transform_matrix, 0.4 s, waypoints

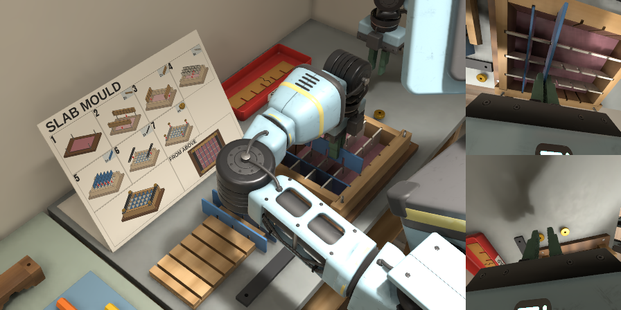R 585 -321 98, -1 0 -100, -99 -11 1, 17. L 452 -21 99, 0 0 -100, 14 -99 0, 3. Base. Camera -92 717 971, 55 -46 -70, -66 -75 -2
right matrix: 0.110 -0.994 -0.009 0.585 -0.994 -0.110 0.001 -0.321 -0.002 0.009 -1.000 0.098; gripper: 0.017
left matrix: 0.990 0.141 0.002 0.452 0.141 -0.990 -0.001 -0.021 0.002 0.002 -1.000 0.099; gripper: 0.003
base: 0.000 0.000 0.000

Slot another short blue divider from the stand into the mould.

right matrix: 0.110 -0.994 -0.009 0.585 -0.994 -0.110 0.000 -0.321 -0.001 0.009 -1.000 0.098
left matrix: 0.990 0.141 0.002 0.453 0.141 -0.990 -0.001 -0.021 0.002 0.002 -1.000 0.090; gripper: 0.000
